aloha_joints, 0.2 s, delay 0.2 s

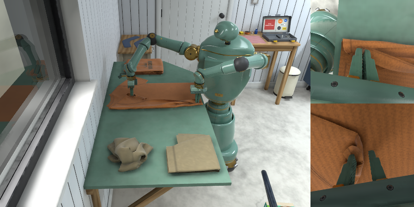R joints 20 106 -41 89 128 -69 75, 351 -631 30, 0 0 -100, -94 -35 0, 25. L joints 120 -21 -114 98 123 -69 151, 305 -139 32, 0 0 -100, 35 -94 0, 4. Torso joints 233. Base. Camera 1883 69 1039, -79 -26 -55, -32 95 0
[2.095, -0.366, -1.988, 1.713, 2.144, -1.200, 2.636, 0.03, 0.344, 1.850, -0.707, 1.556, 2.237, -1.198, 1.317, 0.23, 0.233, 0.000, 0.000, 0.000]

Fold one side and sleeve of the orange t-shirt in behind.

[2.095, -0.367, -1.988, 1.712, 2.145, -1.201, 2.636, 0.00, 0.377, 1.891, -0.796, 1.573, 2.268, -1.141, 1.254, 0.46, 0.233, 0.000, 0.000, 0.000]
